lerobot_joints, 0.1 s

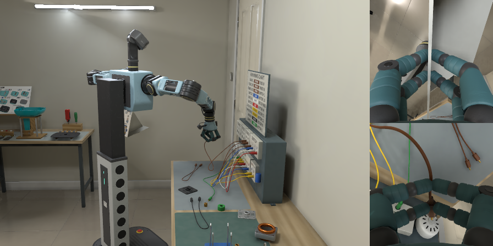R joints 21 92 -46 123 -106 65 126, 357 -376 192, 7 -1 -100, 1 100 -1, 0, tips 19 -5 109, 19 7 109, -19 10 109, -19 -10 109. L joints 93 111 -85 113 -87 112 2, 247 519 360, -25 0 -97, 97 0 -25, 0, tips 19 4 129, 19 -9 129, -19 -9 130, -19 3 129. Torso joints 846. Base. Camera -917 -1800 713, 59 78 -21, 80 -60 1
{"right_j1.pos": 20.6, "right_j2.pos": 91.8, "right_j3.pos": -45.6, "right_j4.pos": 123.1, "right_j5.pos": -105.9, "right_j6.pos": 65.0, "right_j7.pos": 126.2, "right_grip.pos": 0, "right_thumb_x.pos": 18.6, "right_thumb_y.pos": -4.8, "right_thumb_z.pos": 109.3, "right_index_x.pos": 18.6, "right_index_y.pos": 6.9, "right_index_z.pos": 109.4, "right_middle_x.pos": -18.6, "right_middle_y.pos": 9.5, "right_middle_z.pos": 108.6, "right_ring_x.pos": -18.6, "right_ring_y.pos": -9.6, "right_ring_z.pos": 108.6, "left_j1.pos": 92.9, "left_j2.pos": 110.8, "left_j3.pos": -84.9, "left_j4.pos": 113.0, "left_j5.pos": -87.1, "left_j6.pos": 112.1, "left_j7.pos": 2.2, "left_grip.pos": 0, "left_thumb_x.pos": 18.7, "left_thumb_y.pos": 4.0, "left_thumb_z.pos": 128.9, "left_index_x.pos": 18.6, "left_index_y.pos": -8.6, "left_index_z.pos": 129.1, "left_middle_x.pos": -18.6, "left_middle_y.pos": -9.4, "left_middle_z.pos": 129.7, "left_ring_x.pos": -18.6, "left_ring_y.pos": 2.8, "left_ring_z.pos": 129.4, "t1.pos": 845.6, "forward.pos": 0.0, "left.pos": 0.0, "turn_left.pos": 0.0}

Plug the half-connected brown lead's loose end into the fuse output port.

{"right_j1.pos": 25.4, "right_j2.pos": 102.9, "right_j3.pos": -49.7, "right_j4.pos": 122.8, "right_j5.pos": -95.6, "right_j6.pos": 61.8, "right_j7.pos": 140.7, "right_grip.pos": 0, "right_thumb_x.pos": 18.6, "right_thumb_y.pos": 1.0, "right_thumb_z.pos": 105.0, "right_index_x.pos": 18.6, "right_index_y.pos": -4.1, "right_index_z.pos": 101.4, "right_middle_x.pos": -18.6, "right_middle_y.pos": 0.7, "right_middle_z.pos": 102.4, "right_ring_x.pos": -18.6, "right_ring_y.pos": -1.1, "right_ring_z.pos": 102.8, "left_j1.pos": 93.0, "left_j2.pos": 110.7, "left_j3.pos": -84.7, "left_j4.pos": 113.1, "left_j5.pos": -87.2, "left_j6.pos": 112.4, "left_j7.pos": 2.4, "left_grip.pos": 0, "left_thumb_x.pos": 18.3, "left_thumb_y.pos": -14.0, "left_thumb_z.pos": 118.0, "left_index_x.pos": 19.1, "left_index_y.pos": 24.4, "left_index_z.pos": 103.6, "left_middle_x.pos": -18.6, "left_middle_y.pos": 28.6, "left_middle_z.pos": 98.6, "left_ring_x.pos": -17.6, "left_ring_y.pos": -30.3, "left_ring_z.pos": 102.5, "t1.pos": 844.9, "forward.pos": 0.1, "left.pos": -0.1, "turn_left.pos": 0.0}
